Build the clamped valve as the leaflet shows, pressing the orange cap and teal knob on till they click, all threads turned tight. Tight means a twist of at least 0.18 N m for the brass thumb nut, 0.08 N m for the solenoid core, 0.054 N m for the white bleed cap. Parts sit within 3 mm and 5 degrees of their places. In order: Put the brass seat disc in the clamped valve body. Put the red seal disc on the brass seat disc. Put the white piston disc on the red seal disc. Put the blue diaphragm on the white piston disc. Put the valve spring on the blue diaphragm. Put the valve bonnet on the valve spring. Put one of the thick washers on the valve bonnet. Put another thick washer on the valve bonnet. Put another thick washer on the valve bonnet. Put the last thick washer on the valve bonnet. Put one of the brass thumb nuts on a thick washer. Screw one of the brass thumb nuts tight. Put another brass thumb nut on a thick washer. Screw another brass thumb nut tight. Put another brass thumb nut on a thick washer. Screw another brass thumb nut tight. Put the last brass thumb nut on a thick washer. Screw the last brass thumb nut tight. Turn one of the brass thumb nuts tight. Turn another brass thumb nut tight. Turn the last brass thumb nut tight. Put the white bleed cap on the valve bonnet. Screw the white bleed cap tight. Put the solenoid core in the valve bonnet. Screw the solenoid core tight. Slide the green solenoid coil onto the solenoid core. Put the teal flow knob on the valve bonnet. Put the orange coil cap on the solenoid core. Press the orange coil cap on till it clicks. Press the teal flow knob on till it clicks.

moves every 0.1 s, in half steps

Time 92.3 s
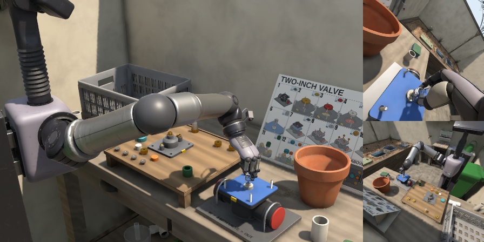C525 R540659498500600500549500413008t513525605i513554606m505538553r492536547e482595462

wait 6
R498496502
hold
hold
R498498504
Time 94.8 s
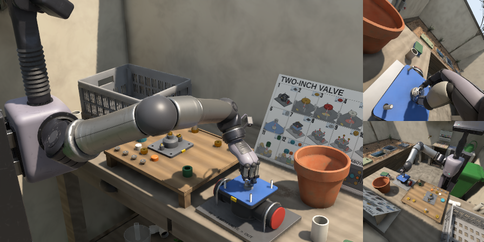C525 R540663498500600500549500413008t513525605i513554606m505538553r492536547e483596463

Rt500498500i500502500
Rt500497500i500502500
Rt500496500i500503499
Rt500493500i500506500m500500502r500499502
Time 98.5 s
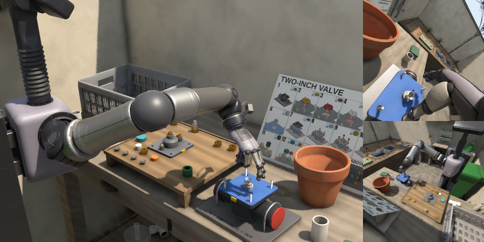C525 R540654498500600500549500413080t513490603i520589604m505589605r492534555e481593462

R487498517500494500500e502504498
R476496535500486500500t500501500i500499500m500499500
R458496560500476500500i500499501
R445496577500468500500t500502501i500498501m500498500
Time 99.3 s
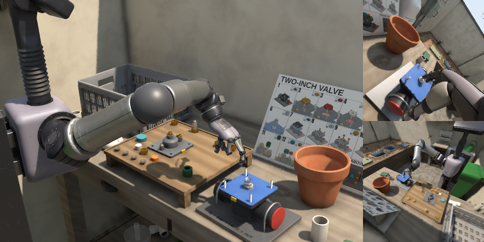C525 R527653517500600500571500430080t513492604i520586605m505587605r492534555e481590467

R419498617500452500500t500506502i500498501m500498501
R419498617500452500500t500502500i500498500m500497500
R419498617500452500500t500504501m500497500
R419498617500452502500t500500499
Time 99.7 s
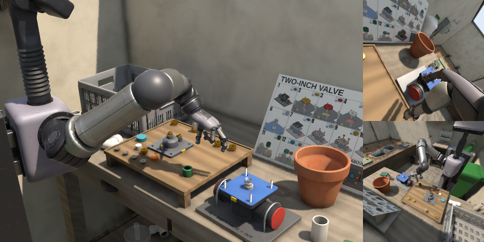C525 R515653535500600500587500450074t513496605i520582607m505584605r492534555e481585477

R419498617500450502500t500502500i500504499
R419498615500452502500t500505500i500503499m500497500r500500498
R421498611502454500500t499500500i500501499m500498500r500500501
R425498608502456500500i500499499m500498500r500500501
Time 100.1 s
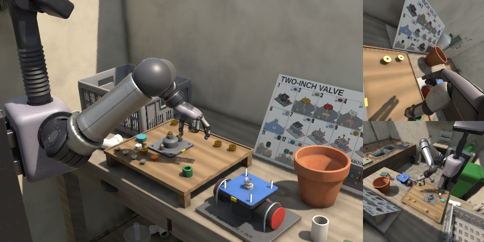C525 R503653553500600499597500474070t513500605i520583606m505582605r492534554e480582488

R430498600502458500500t500499500e494498566
R434500592500462500500t500505500i500501500m500498500r500500499
R441500583500466500500t500501500i500498500m500499500r499500500
R447504577500468500500t500502500m500498500
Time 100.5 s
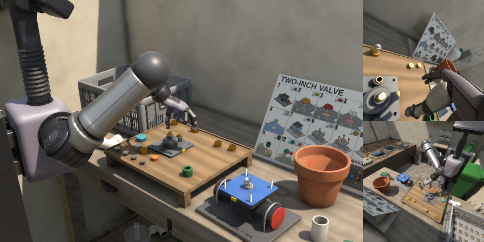C525 R492653568500600500600500495068t512501605i520582606m505580605r492534555e478582499

R452510567502472500500t500498500m500499500r500500501
R458518560502476500500
R469526542500482500500
R480534529500488500500m500501500
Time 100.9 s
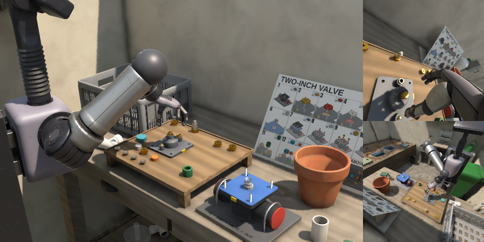C525 R486655577500600500600500509068t512499605i520580605m505579605r492534556e477583506

R489536515
R494536508
R496528502
R498522500
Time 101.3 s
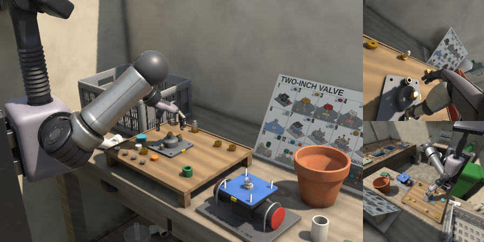C525 R484661579500600500599500511068t512499605i520580605m505580605r492534556e478585510

hold
hold
hold
hold
hold
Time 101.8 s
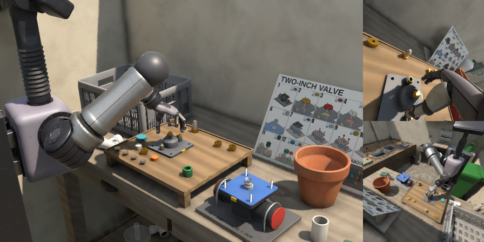C525 R484662579500600500599500511068t512499605i520580605m505580605r492534556e478585510

R496512500
R496522500
R496534500
R498536500
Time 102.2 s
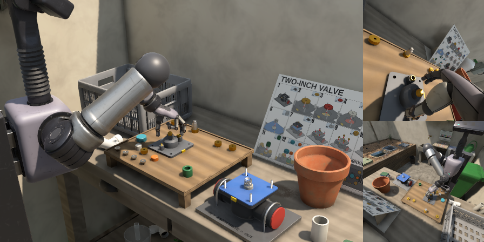C525 R484666579500600500599500511068t512499605i520580605m505580605r492534556e478586511

R498536500
R498532500
R498526500
R498522500
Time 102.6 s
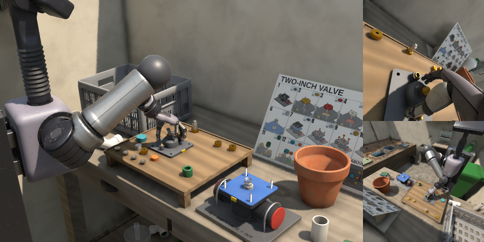C525 R484670579500600500599500511068t512499605i520580605m505580605r492534556e479589513

R498516500
R498512502
hold
hold
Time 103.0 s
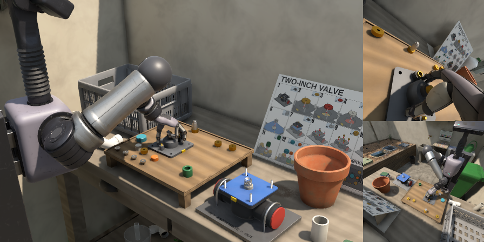C525 R484673579500600500599500511068t512499605i520580605m505580605r492534556e479590514

R498500500
Rt500502500i500496500m500496500
Rt500503500m500495500
Ri500496500m500495500
Rt500503500i500496500m500495500
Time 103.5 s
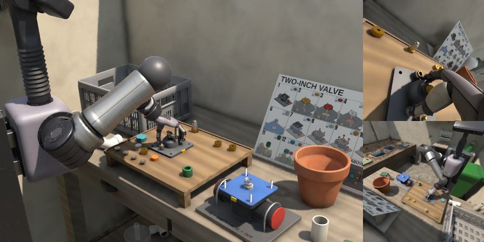C525 R484673579500600500599500511062t512501605i520576605m505576605r492534556e479590514

Rt500503500i500496500m500495500
Ri500496500m500495500
Rt500503500i500496500m500495500
Ri500495500m501500500
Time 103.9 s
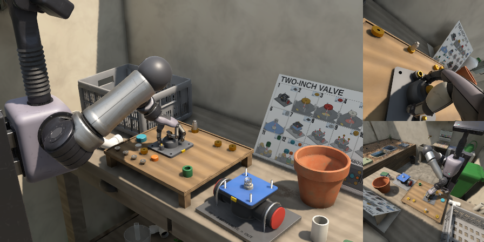C525 R484673579500600500599500511054t512504605i520571605m505571605r492534556e479590514

Rt500503500i500495500m500501500
Ri500495500
Rt500503500i500501500
Rt500505500i500497500m500497500r500500499
Rt501519498i499490499m500490498r500500498
Rt502531494i499483497m500484496r500500497
Rt503534492i498481497m500483496
Rt503536490i498479495m500482495r500500498
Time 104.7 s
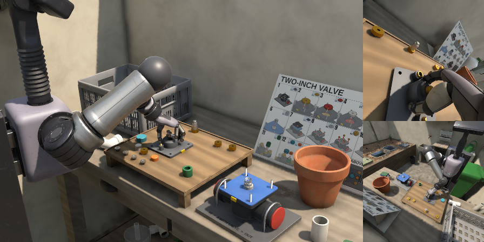C525 R484673579500600500599500511046t513509605i520567605m505568605r492534553e479590514

Rr500500498
Rr500500498
Ri498480496r500500498
hold
Rr500500498
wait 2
R498492500r500501498
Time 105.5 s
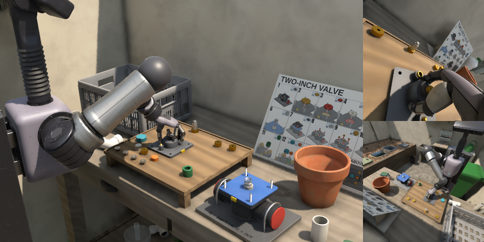C525 R484673579500600500599500511046t513509605i521567605m505568605r492534549e479590514

R498486500
R498478500
R498470500
R498458500r500501499
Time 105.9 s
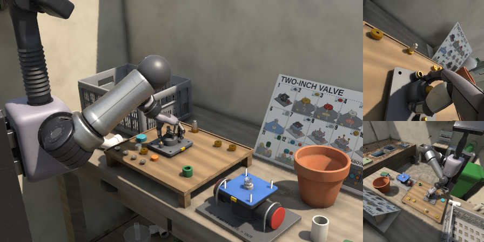C525 R484670579500600500599500511046t513509605i521567605m505568605r492535547e479589513

R498446500
R498430500
R502416496500502500500
R513410479500512500500
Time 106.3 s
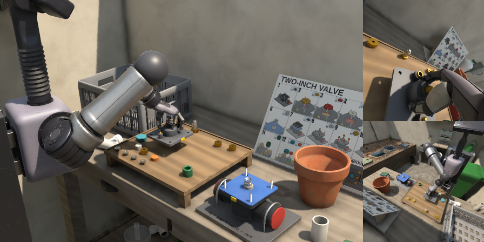C525 R484660579500600500599500511046t513509605i521567605m505568605r492536547e478585510

R527412458500524500500
R542436436500536500500
R551460421500544500500
R555482415500550500500
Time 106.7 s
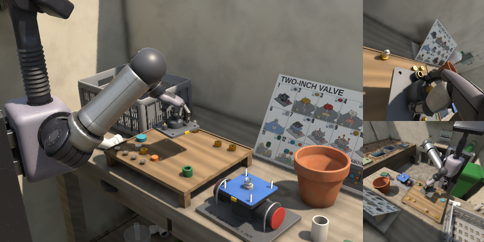C525 R491650570500600500600500492046t513509605i521567605m505568605r492536547e477581501

R557492411500552500500
R557498411500552500500
R559498411500552500500
R557500411498552500500e513512451
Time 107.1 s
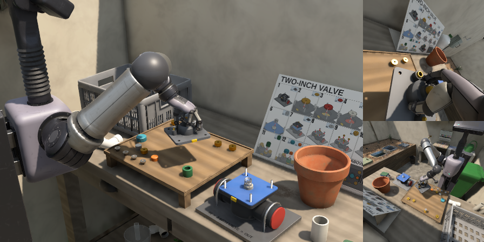C525 R500650556499600501594501465046t513509605i521567605m505568605r492536547e478581493

R559498413498552500500
R557498413498552500500
R557498411500552500500
R557498411500552500500t504536490
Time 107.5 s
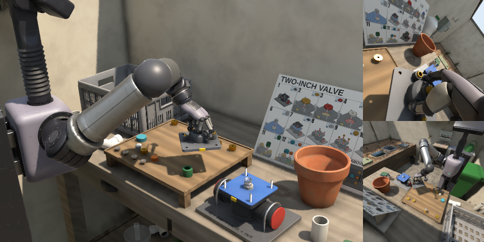C525 R510650542499600501580501441046t513509605i521567605m505568605r492536547e480583486

R557496411500552500500
R557498413498550500500
R557498413498550500500
R557498413498550500500
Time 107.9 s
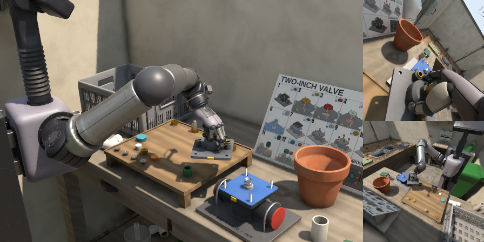C525 R520650529499600501561501421046t513509605i521567605m505568605r492536547e481585479

R555498413500550498500
R553498417500548498500
R551498421500546500500
R548496427498544500500
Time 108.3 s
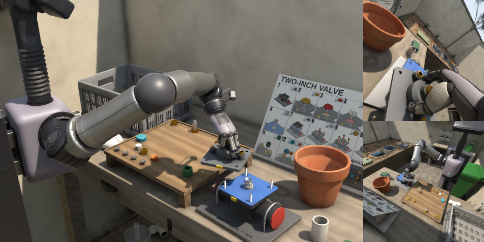C525 R528650516499600501539501408046t513509605i521567605m505568605r492536547e482588474

R544496433498540500500
R540496438498538500500
R536498442500534500500
R533500448500530500500
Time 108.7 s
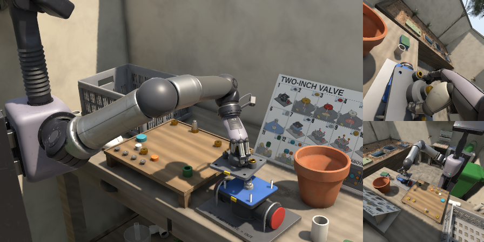C525 R535650506499600501520501402046t513509605i521567605m505568605r492536547e483590473

R529500454500528498500
R526504462498524498500
R520508467498520498500
R515514477498514500500
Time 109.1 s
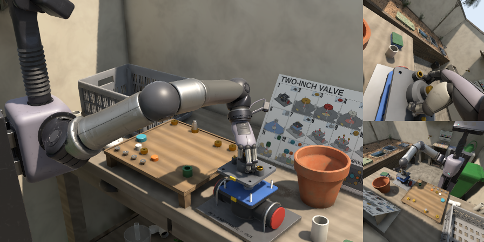C525 R540652500500600500507500400046t513509605i521567605m505568605r492536547e484592473

R509520485500508500500
R502522492500504500500
R498518498
R498510500
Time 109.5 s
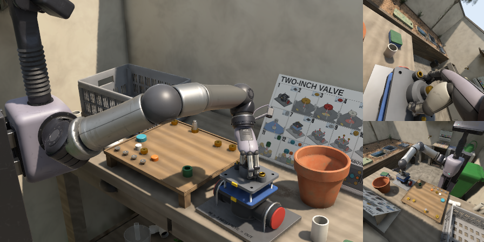C525 R541655498500600500504500400046t513509605i521567605m505568605r492536547e485594473

hold
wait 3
R496498500
R494498500
R492502498
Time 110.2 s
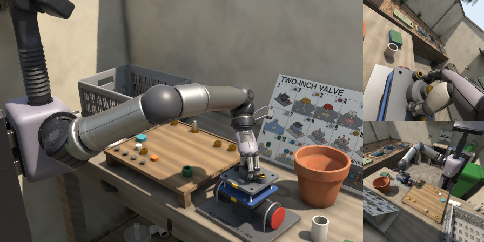C525 R541656498500600500504500400046t513509605i521567605m505568605r492536547e485594473

R494506500
R494508500
R496510500
R496512502
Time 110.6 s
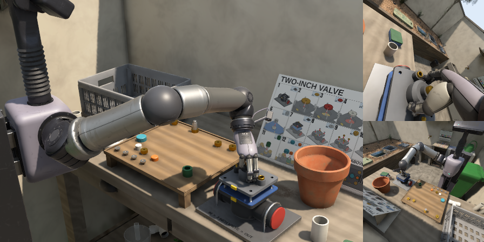C525 R540657498500600500504500400046t513509605i521567605m505568605r492536547e485594472

R498512502
R498512502
R498510502
R498510500
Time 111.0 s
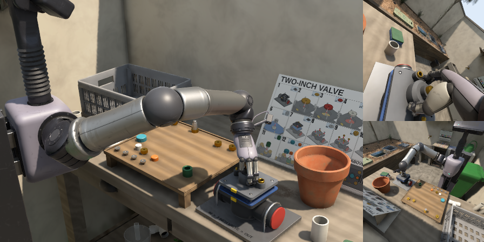C525 R540660498500600500504500400046t513509605i521567605m505568605r492536547e486595472

R496510500
R496512500
R496512502
R498512502
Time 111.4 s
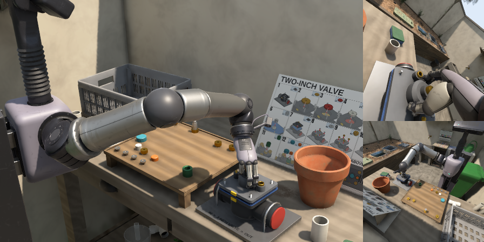C525 R540662498500600500504500400046t513509605i521567605m505568605r492536547e486596472

R498510502
R498508502
hold
hold
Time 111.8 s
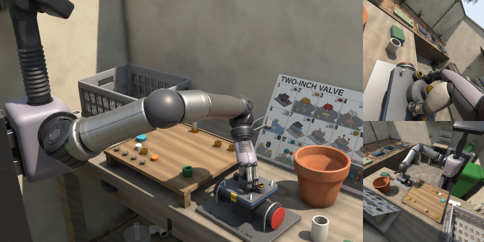C525 R540663498500600500504500400046t513509605i521567605m505568605r492536547e486597473

hold
R500498500
hold
Rt502536490m500483496
R498498502
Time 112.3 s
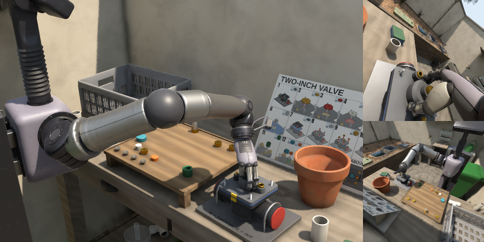C525 R540663498500600500504500400046t513509605i521567605m506568605r492536547e486597473

hold
R498496502
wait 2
R498498500
Rt502528494i498484497m499487497
Rt500510499i499495499m500495499
